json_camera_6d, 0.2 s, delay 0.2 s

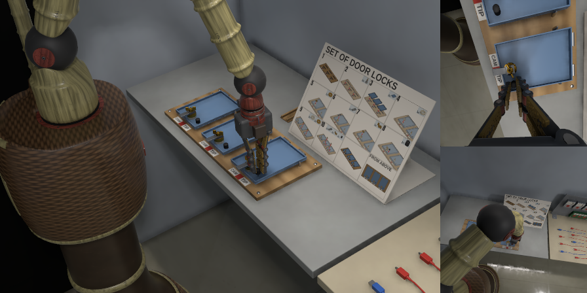R 104 53 1694, 10 79 61, 92 -31 24, 12. Base. Camera 1959, -10 -79 -61
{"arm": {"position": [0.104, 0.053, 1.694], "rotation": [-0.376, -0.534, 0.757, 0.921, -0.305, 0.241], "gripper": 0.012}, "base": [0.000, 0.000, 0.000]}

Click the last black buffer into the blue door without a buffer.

{"arm": {"position": [0.104, 0.057, 1.697], "rotation": [-0.376, -0.534, 0.757, 0.921, -0.305, 0.242], "gripper": 0.000}, "base": [0.000, 0.000, 0.000]}
